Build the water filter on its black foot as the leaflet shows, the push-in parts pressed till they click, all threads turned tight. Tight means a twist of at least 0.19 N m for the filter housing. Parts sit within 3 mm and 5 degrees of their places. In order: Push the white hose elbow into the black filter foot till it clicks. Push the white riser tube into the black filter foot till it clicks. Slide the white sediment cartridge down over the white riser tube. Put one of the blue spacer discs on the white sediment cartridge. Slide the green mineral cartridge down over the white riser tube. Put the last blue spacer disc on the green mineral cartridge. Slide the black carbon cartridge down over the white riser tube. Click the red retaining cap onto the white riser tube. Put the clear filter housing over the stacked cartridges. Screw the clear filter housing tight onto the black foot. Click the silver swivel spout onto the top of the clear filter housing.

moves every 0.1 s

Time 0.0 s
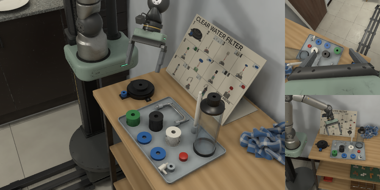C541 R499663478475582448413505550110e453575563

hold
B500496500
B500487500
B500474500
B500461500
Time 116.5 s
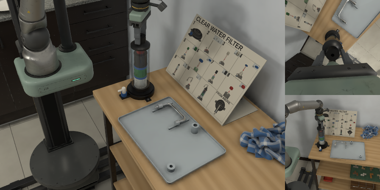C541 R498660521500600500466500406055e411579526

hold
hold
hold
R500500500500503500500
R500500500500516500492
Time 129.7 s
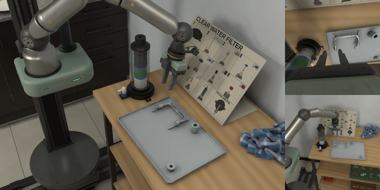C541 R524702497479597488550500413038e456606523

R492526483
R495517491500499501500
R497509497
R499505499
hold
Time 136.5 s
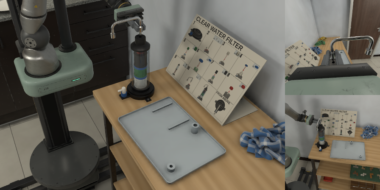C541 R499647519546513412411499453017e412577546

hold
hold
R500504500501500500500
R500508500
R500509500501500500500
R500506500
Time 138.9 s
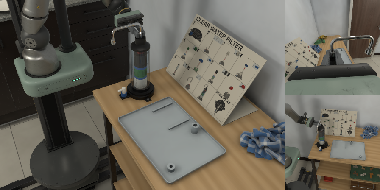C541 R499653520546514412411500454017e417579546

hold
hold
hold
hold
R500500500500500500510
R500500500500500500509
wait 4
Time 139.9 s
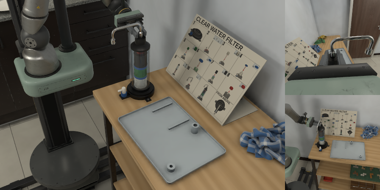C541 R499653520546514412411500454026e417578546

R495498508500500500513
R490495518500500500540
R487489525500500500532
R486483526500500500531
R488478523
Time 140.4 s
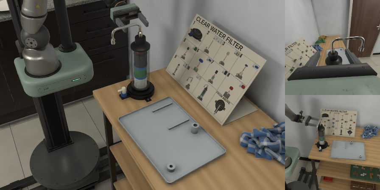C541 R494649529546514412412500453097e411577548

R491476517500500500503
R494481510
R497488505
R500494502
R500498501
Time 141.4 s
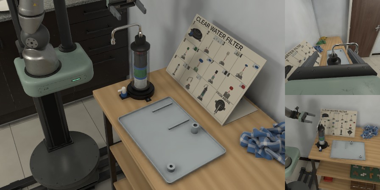C541 R491640535546514412412500453100e404575549

hold
hold
hold
hold
hold
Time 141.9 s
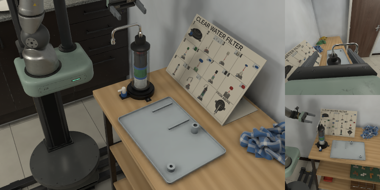C541 R491640535546514412412500453100e404575549

done
